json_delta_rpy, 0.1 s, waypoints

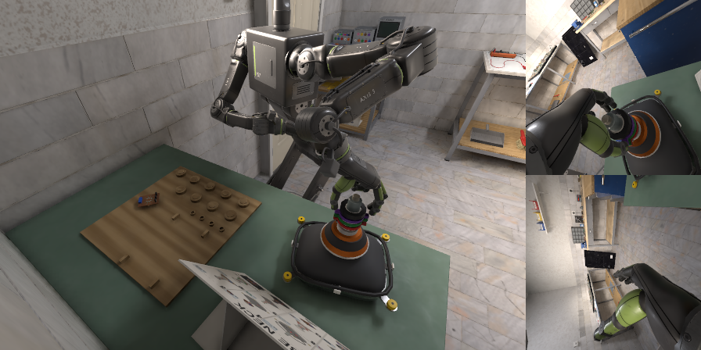R 14 256 244, -94 11 34, -12 80 -59, 96, tips 15 -12 123, 21 106 124, 4 106 125, -13 107 122, -28 104 102. L 252 624 237, 0 -1 -100, 78 -63 1, 67, tips 15 -6 124, 24 -88 126, 6 -88 126, -10 -40 66, -21 -39 60. Base. Camera 629 858 650, -40 -68 -62, -85 53 -3

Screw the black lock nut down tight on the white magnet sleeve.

{"right": {"position": {"x": -0.1, "y": 0.6, "z": -0.1}, "rotation": {"roll": -0.1, "pitch": -0.2, "yaw": 0.0}, "thumb": {"thumb_x": 0.0, "thumb_y": 0.1, "thumb_z": 0.0}}, "left": {"position": {"x": 0.3, "y": 0.3, "z": 0.6}, "rotation": {"roll": 0.1, "pitch": 0.2, "yaw": -0.5}, "grip": 0.52, "thumb": {"thumb_x": 0.1, "thumb_y": -9.0, "thumb_z": 0.0}, "index": {"index_x": 0.0, "index_y": 8.3, "index_z": 0.0}, "middle": {"middle_x": 0.0, "middle_y": 9.1, "middle_z": 0.0}, "ring": {"ring_x": 0.0, "ring_y": 0.0, "ring_z": 0.1}, "little": {"little_x": 0.3, "little_y": 0.0, "little_z": -0.9}}, "base": {"forward": -0.1, "left": 0.0, "turn_left": 0.0}}
